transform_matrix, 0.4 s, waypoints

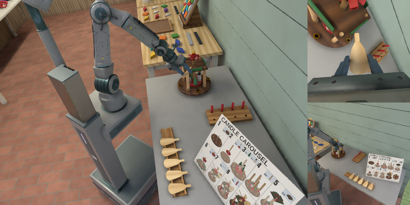R 408 -302 224, 37 -43 -82, 16 -84 52, 46. Base. Camera -507 -927 1027, 51 53 -67, 62 -78 -14
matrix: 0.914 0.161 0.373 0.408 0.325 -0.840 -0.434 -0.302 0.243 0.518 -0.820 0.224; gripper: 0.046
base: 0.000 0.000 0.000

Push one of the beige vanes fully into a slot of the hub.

matrix: 0.866 0.239 0.440 0.442 0.440 -0.782 -0.441 -0.293 0.239 0.575 -0.782 0.241; gripper: 0.036
